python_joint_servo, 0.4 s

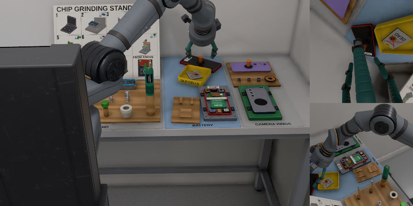R joints 46 -3 55 77 50 31 -4, 689 -442 880, 64 -7 -77, -77 6 -64, 92. Torso joints 720. Base. Camera -729 -266 1568, 83 1 -55, 0 -100 -2
arm.servo_j([0.805, -0.057, 0.953, 1.340, 0.881, 0.540, -0.074])
arm.gripper.move(0.092)
torso.move(0.720)
base.move(0.000, 0.000, 0.000)

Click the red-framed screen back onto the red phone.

arm.servo_j([0.808, -0.059, 0.984, 1.314, 0.899, 0.545, -0.088])
arm.gripper.move(0.052)
